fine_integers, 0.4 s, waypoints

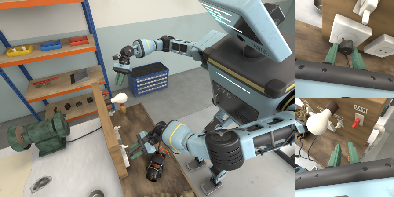R 565 -437 265, 53 51 -67, 70 -72 0, 20. L 627 -69 72, 83 -8 -56, 1 -99 16, 34. Camera 689 320 780, -29 -69 -66, -91 41 -3
56548,-43668,26456,-24318,-9902,-10793,1992,62733,-6921,7152,26573,1185,14005,3424

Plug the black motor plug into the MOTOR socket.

56545,-43661,26424,-24318,-9901,-10793,1992,62996,-6896,7155,26558,1189,14064,6
